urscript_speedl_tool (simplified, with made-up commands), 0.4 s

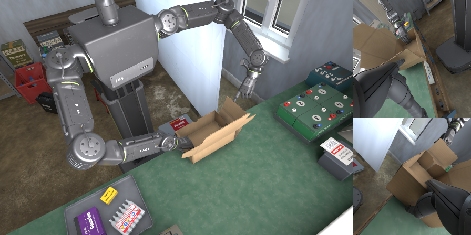R -28 842 524, 1 100 0, 85 -1 53, 5, tips 13 32 104, 17 49 104, 3 50 104, -10 51 101, -23 50 91. L 275 737 752, 8 99 9, 62 -12 78, 81, tips 15 26 96, 25 -124 77, 4 -34 54, -8 -32 49, -17 -28 49. Base. Camera 1616, -6 75 65, 100 8 0

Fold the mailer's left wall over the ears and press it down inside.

right: speedl(in_tool([0.000, 0.000, 0.000, 0.00, 0.00, 0.00]), a=5)
right: rq_move(255)
right: set_thumb([0.000, 0.000, 0.000])
right: set_index([0.000, 0.000, 0.000])
right: set_middle([0.000, 0.000, 0.000])
right: set_ring([0.000, 0.000, 0.000])
right: set_little([0.000, 0.000, 0.000])
left: speedl(in_tool([-0.014, -0.160, -0.034, 0.11, -0.03, 0.33]), a=5)
left: rq_move(1)
left: set_thumb([0.000, 0.000, 0.000])
left: set_index([-0.018, -0.004, -0.002])
left: set_middle([0.000, 0.000, 0.000])
left: set_ring([0.000, 0.000, 0.000])
left: set_little([-0.003, -0.009, -0.007])
set_base([0.000, 0.000, 0.000])
